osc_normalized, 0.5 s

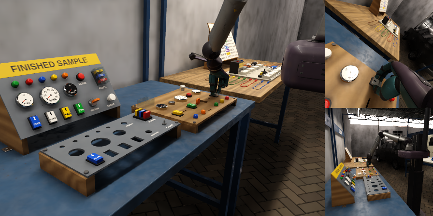R 509 -405 17, 0 0 -100, 0 -100 0, 15, tips 15 32 123, 24 62 125, 6 62 124, -10 40 63, -21 39 57. Base. Camera 58 682 335, 53 -78 -33, -82 -57 4

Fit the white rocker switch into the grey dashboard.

[0.002, -0.003, 0.111, 0.000, 0.000, 0.000, 0.99, 0.000, 0.000, 0.000, 0.000, 0.000, 0.000, 0.003, -0.007, 0.000, 0.001, -0.001, -0.024, -0.001, 0.000, -0.017, 0.000, 0.000, 0.000]
